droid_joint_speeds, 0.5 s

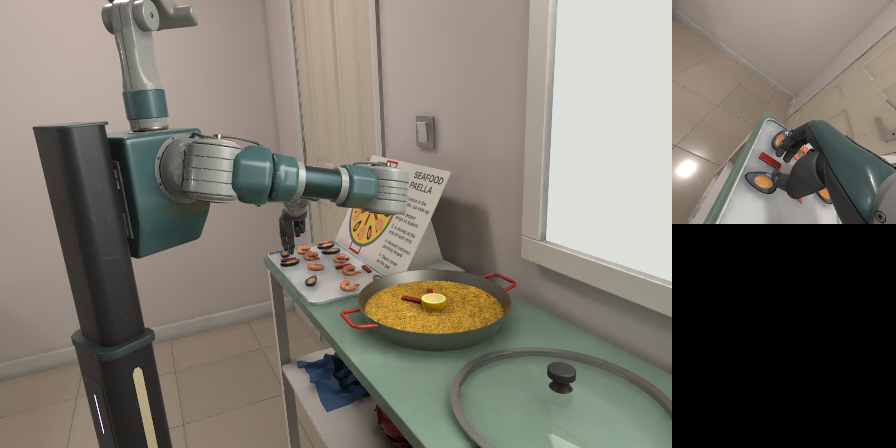R joints 74 32 -91 111 55 -53 32, 470 79 49, -1 1 -100, 58 82 0, 19, tips 15 30 124, 24 64 125, 6 64 125, -10 40 66, -21 39 59. Torso joints 704. Base. Camera -451 -848 475, 75 61 -27, 61 -79 -7

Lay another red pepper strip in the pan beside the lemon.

[-0.01, -0.01, 0.00, -0.01, -0.02, 0.00, 0.01, 0.80, 0.000, 0.000, 0.000, 0.000, 0.000, 0.000, 0.000, 0.000, 0.000, 0.000, 0.000, 0.000, 0.000, 0.000, 0.000, 0.000, 0.000, 0.000, 0.000]
